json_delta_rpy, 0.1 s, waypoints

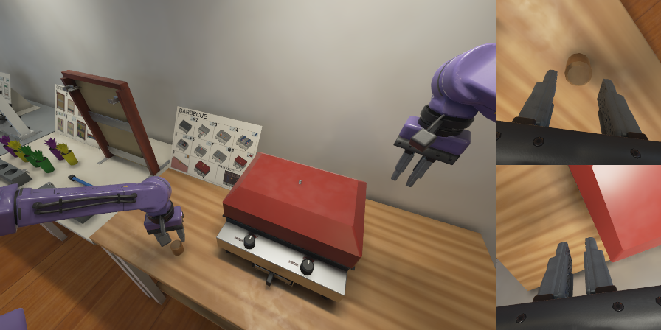R 524 -243 1129, 0 0 -100, 47 88 0, 18. L 415 323 842, -1 0 -100, -42 91 0, 48. Base. Camera 132 18 1443, 74 17 -65, 22 -98 0

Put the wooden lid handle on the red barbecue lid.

{"right": {"position": {"x": 0.1, "y": 0.1, "z": -0.1}, "rotation": {"roll": 0.4, "pitch": 0.3, "yaw": 0.6}}, "left": {"position": {"x": 0.1, "y": 1.5, "z": -25.3}, "rotation": {"roll": 0.1, "pitch": -0.6, "yaw": 7.8}}, "base": {"forward": -0.4, "left": 0.0, "turn_left": 0.0}}
